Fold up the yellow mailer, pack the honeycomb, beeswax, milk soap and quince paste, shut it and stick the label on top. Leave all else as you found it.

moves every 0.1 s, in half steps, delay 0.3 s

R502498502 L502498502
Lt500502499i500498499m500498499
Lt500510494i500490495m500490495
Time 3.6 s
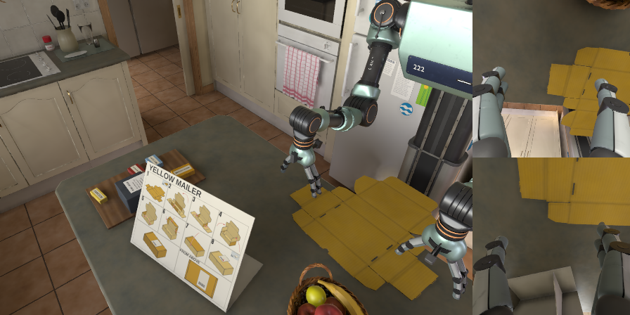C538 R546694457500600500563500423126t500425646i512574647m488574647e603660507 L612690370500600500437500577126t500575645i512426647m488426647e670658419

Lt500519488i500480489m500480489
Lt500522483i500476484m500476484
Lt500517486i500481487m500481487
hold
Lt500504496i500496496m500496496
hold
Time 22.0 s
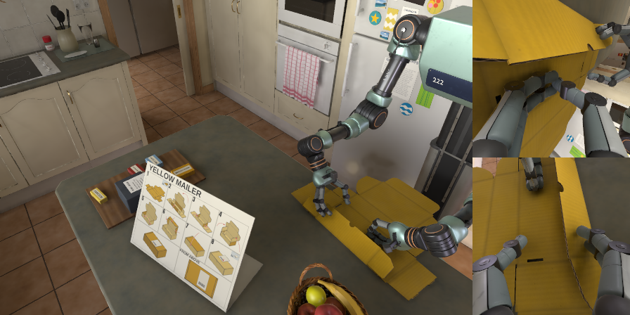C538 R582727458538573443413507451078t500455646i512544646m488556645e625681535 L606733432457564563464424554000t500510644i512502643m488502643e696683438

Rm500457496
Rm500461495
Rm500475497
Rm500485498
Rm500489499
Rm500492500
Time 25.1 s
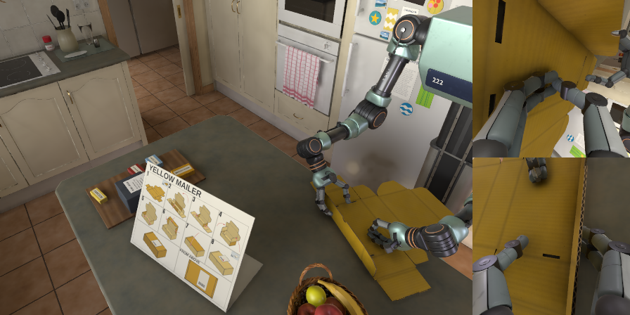C538 R584729460543573447413517453068t500458645i512544646m488543647e625681535 L607733431457565563464424554000t500510644i512502643m488502643e697683438

R484490487505512505500t500505500m500501500 Li500492503
R485490485505512505500t500505500
R485490485505512507500t500505500
R484490487505512507500t500505500
R484490487505512507500t500505500
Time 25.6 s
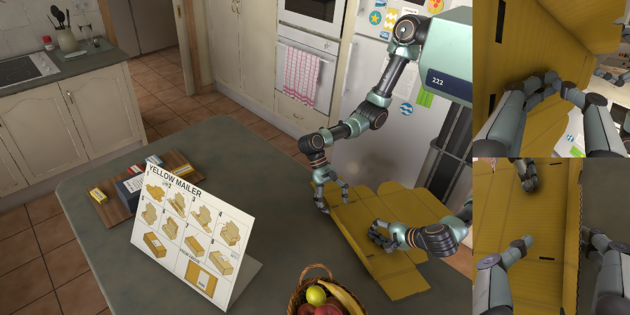C538 R580724457535577447409515462061t500466645i512544646m488543647e626681533 L607733431457565563464424554000t500510644i512502643m488502643e697683438

R485490485505512507500t500505500
R488492487503510505500t500505500
Rt500505500
Rt500505500
Rt500505500
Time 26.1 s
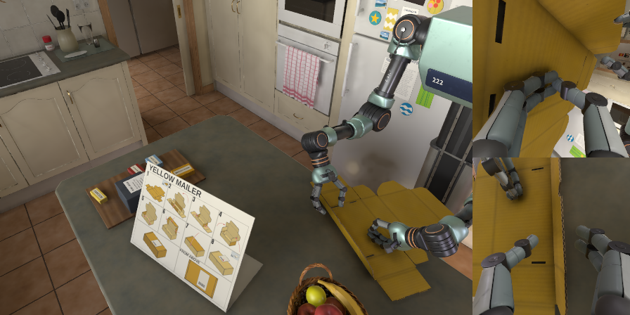C538 R576722454524581447404511473052t500475645i512544646m488543647e627681530 L607733431457565563464424554000t500510644i512502643m488502643e697683438

Rt500505500
Rt500505500 Lt500499500
R500500500502500500500t500505500 Lt500499500
Rt500505500 Lt500499500
Rt500505500 Lm500493503
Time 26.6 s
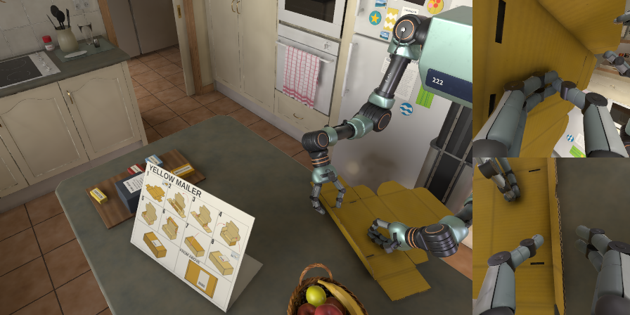C538 R576722454524581447404511473045t500481645i512544646m488543647e627681530 L607733431457565563464424554000t500510644i512502643m488502643e697683438

Rt500505500
Rt500505500 Lt500500499
Rt500505500
Rt500505500
R498502498t500501500i500499500m500499500 Lt500499500
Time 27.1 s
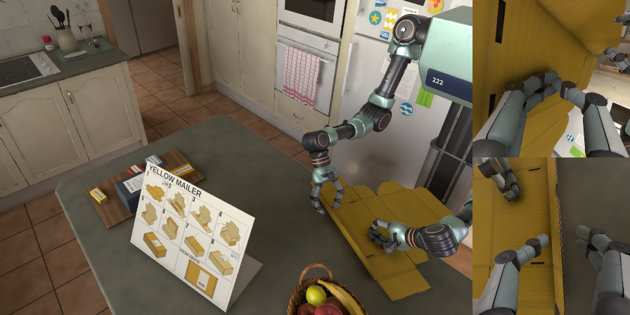C538 R576722454524582447404511473037t500490645i512544646m488543647e627681529 L607733431457565563464424554000t500510644i512502643m488502643e697683438

R496504497t500507497i500491500m500492500
Rt500502500i500495500m500495500
Ri500495500m500495500
R500500500i500495500m500495500
Rm500495500
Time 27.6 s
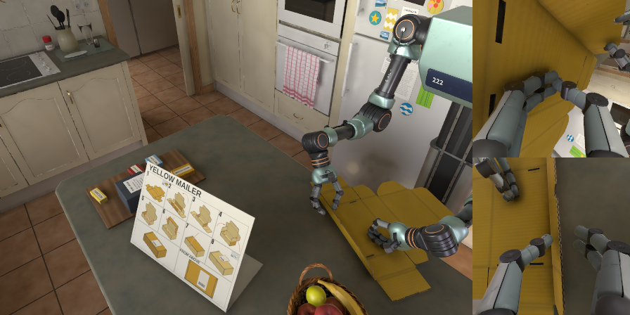C538 R576722453524582447404511473025t500496644i512538646m488539647e627681529 L607733431457565563464424554000t500510644i512502643m488502643e697683438

Ri500495500m500495500
Ri500495500m500495500
Ri500495500m500495500
Ri500495500m500495500
Ri500495500m500495500
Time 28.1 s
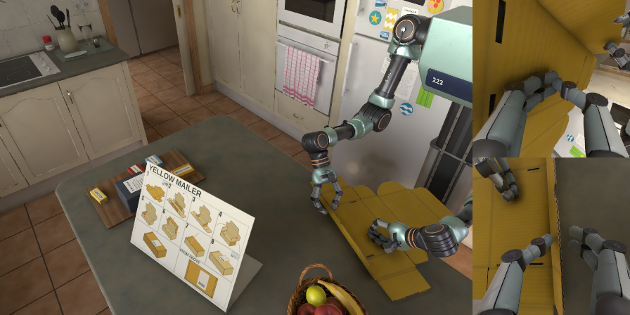C538 R576722453524582447404511473021t500495645i512532647m488532647e627681529 L607733431457565563464424554000t500510644i512502643m488502643e697683438

Ri500495500m500495500
Ri500495500m500495500
Ri500495500m500495500
Ri500495500m500495500
Ri500495500m500495500
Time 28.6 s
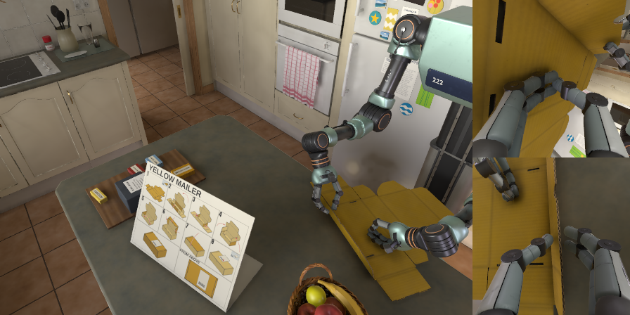C538 R576722453524582447404511473013t500495645i512524647m488524647e627681529 L607733431457565563464424554000t500510644i512502643m488502643e697683438

Ri500495500m500495500
Ri500495500m500495500
Ri500495500m500495500
Ri500500499m500495500
Ri500501500m500495500
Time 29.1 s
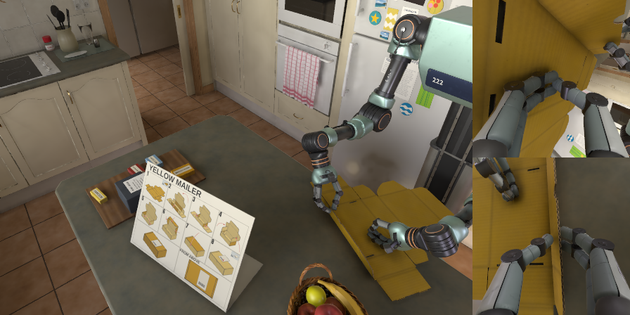C538 R576722453524582447404511473006t500495645i512518647m488517647e627681529 L607733431457565563464424554000t500510644i512502643m488502643e697683438

Rm500494500
Rt500508496i500493498m500494497
Rt500516491i500486495m500488494
Rt500522486i500481492m500483491
Rt500520488i500484494
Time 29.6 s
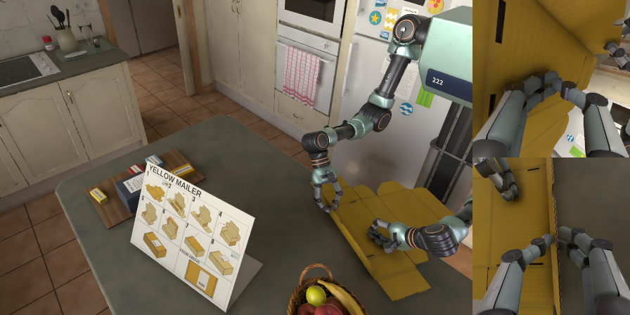C538 R576722453524582447404511473000t500497644i512515646m488512647e627681529 L607733431457565563464424554000t500510644i512502643m488502643e697683438

Rm500483492
hold
Ri500484493
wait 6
R498496502
Li500492503
hold
hold
L500492502i500491503m500492503
L500476502500500502500t500507501i500484504m500485504
L498466502496506507500t500517502i500480503m500478503
L496468501491512514500t500520501i500477501m500477501
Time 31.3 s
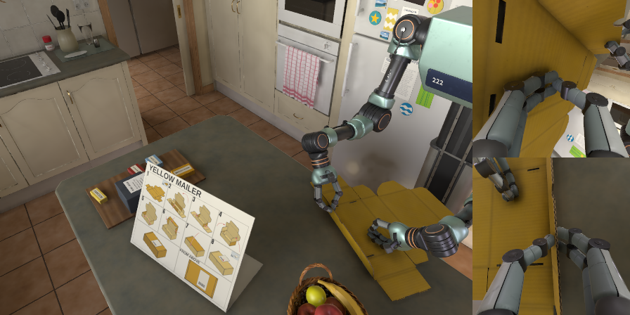C538 R575722453524581447404511473000t500498644i512513645m488512646e627681529 L606732431457565563463424554000t500510644i512497645m488497645e697683438

R503498496500494500500 L497478504484520527500
R496498489500490500500 L497488504478526536500t500506500i500490500
R490500480500486500500 L496494501476528540500t500501500i500497500m500497500
R488500477500484500500 L494496501475530542500t500499500
R488500477500484500500 L492496500475530542500t500498500i500501500m500501500
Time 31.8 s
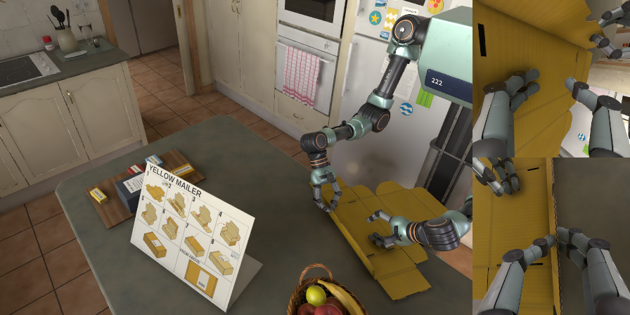C538 R575722452526581448405511470000t500498644i512513646m488512646e625680527 L605726431454564561485426566040t500530645i512473647m488473647e698683440

R488500477500482502500 L493494503475532544500
R488500477500482502500 L493494503475530542500
R488498477500484500500 L493496503475530542500
R486498479500484500500 L494496501475530542500
R486498479500484500500t500518489i500483492 L494496501475530542500t500499500i500501500
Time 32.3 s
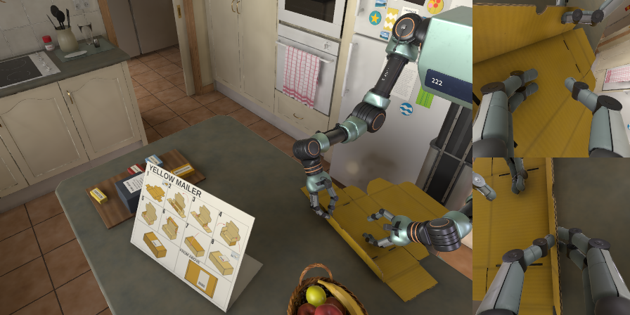C538 R571723445534581453411511455000t500498644i512513646m488511646e616674520 L602725431447559561532447579038t500528645i512473647m488473647e700684440

R493498484500488500500 L492496500476530540500
R498498491500492502500 L492496500475530542500
R501498496 L493494503475530542500
L495496503475530542500
R502498502500500500500 L494496501476528538500
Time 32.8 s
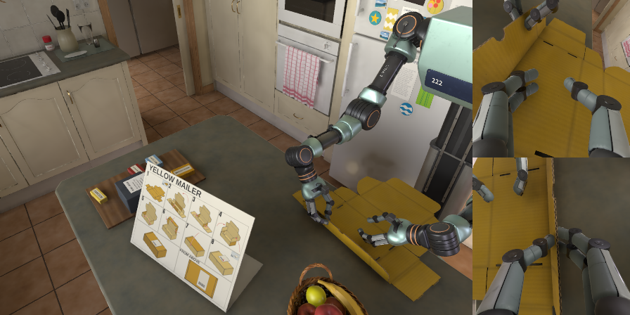C538 R568723441540581457417511445000t500498644i512513645m488511646e609666513 L600724431443552564567484572037t500527645i512474647m488473647e699683438

R502498502 L494496501481524533500
L498498502488514520500
L502504500
L505514497
L507524495
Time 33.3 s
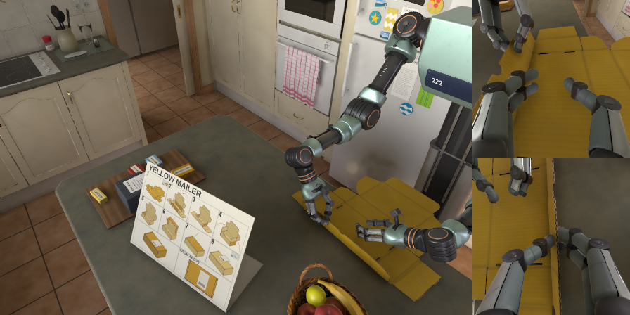C538 R568723440540581458418511444000t500498644i512513645m488511646e609666513 L598724432443546568581520555037t500527645i512474647m488473647e697682436

L509528494
L507528493
L507528493
L507528493
L507528493
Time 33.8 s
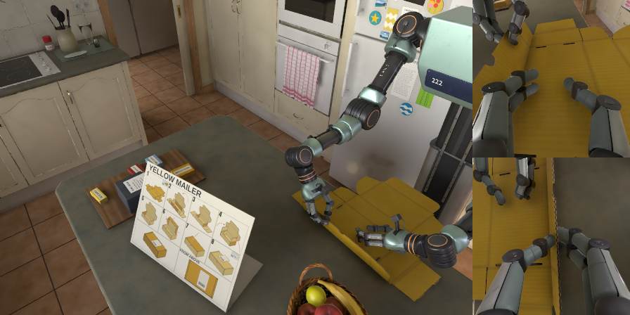C538 R568723440539581458418511444000t500498644i512513645m488511646e609666513 L599731430443546568581520555037t500527645i512474647m488473647e696682434

L509534494m500501500
L510536492t500500501
hold
Lt500502502m500501499
hold
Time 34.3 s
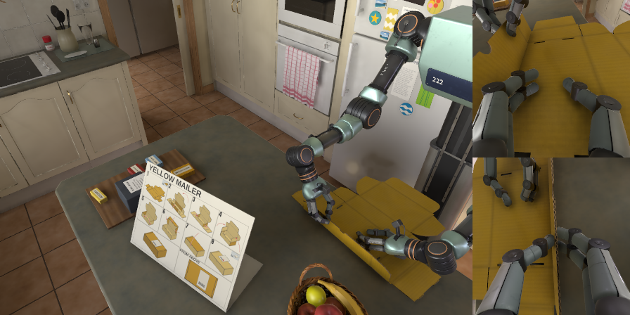C538 R569722441539581457418511444000t500498644i512513645m488512646e609666513 L600733430442543569581519556035t500526644i512474647m488473647e695681432

Lt500502502
Rt500517490m500485493 Lm500501500
Rt500508496i500492497m500492497 Lt500503501
Rt500499500i500500501m500500501 L507534493t500503501
Rt500499500i500502500m500502500 Lm500501500
Rt500498500i500503500m500503500
Rt500497499i500504499m500504499 Lt500503501
Rt500485500i500509500m500508500
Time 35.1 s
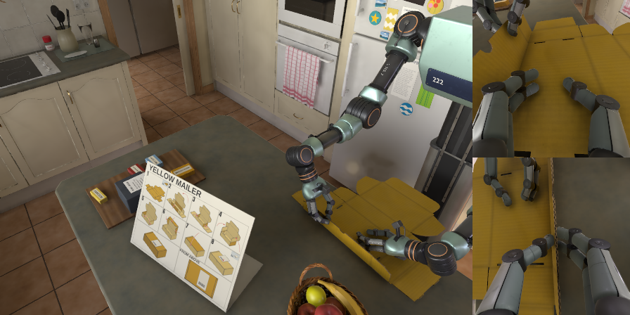C538 R569722441539581457418511444001t500496645i512514646m488513647e608666513 L600732429443543570581518556036t500527645i512474647m488474646e694681431

Rt500482501i500512501m500510500
Ri500509501m500506500
Rt500493501i500503501
Ri500498500
Rt500498500i500496500
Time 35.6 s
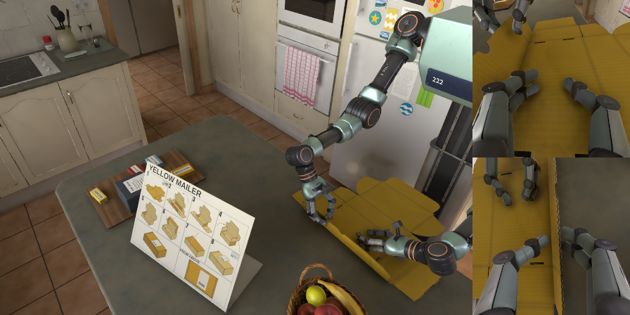C538 R569722441539581457418511444028t500479645i512526646m488523646e608666513 L600732429442543570581518556036t500527645i512474647m488474646e694681431

Rt500499500
R497490495 Lt500504501
R495472495 Lt500504502
R492458498
R491450506498500500500
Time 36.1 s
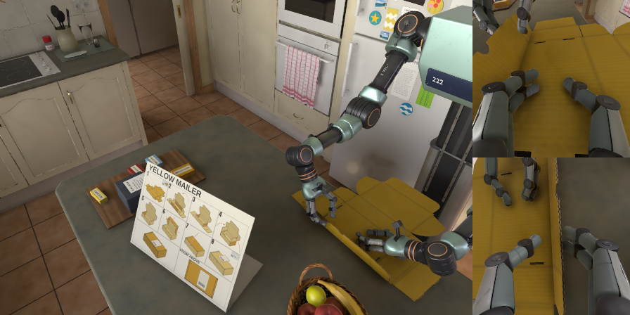C538 R569721441539581457418511444030t500476645i512523646m488523646e608666513 L600732429442543570581518556036t500527645i512474647m488474646e694681431

R488452530487502495500
R488460561471502490500
R487466583464502489500 Lm500499501
R490470592460502488500 Lt500504501
R499480594458500494500
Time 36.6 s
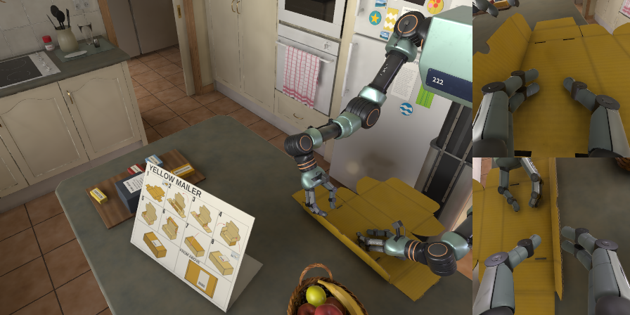C538 R567709448541576449417507444030t500476645i512523646m488523646e608670521 L600732429443543570581518556036t500527646i512474647m488475646e694681431

R512494590458496506500
R527504589458494516500 Lm500499500
R535512589457494522500
R539516590458494524500
R541518590458494526500
